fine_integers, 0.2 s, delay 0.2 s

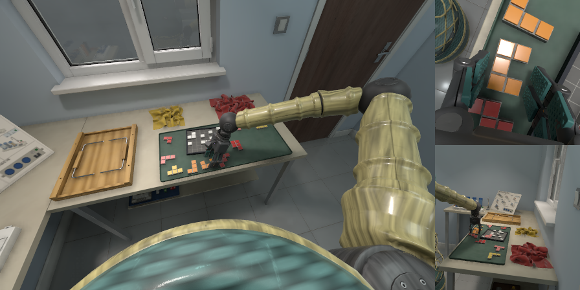R 613 -83 39, -7 37 -93, 99 16 -1, 58. Camera 127 -16 701, 65 -13 -75, -20 -98 0
61284,-8278,3860,-18279,-21445,-3473,5828

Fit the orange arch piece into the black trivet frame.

61342,-8256,3724,-18302,-21509,-3525,3926
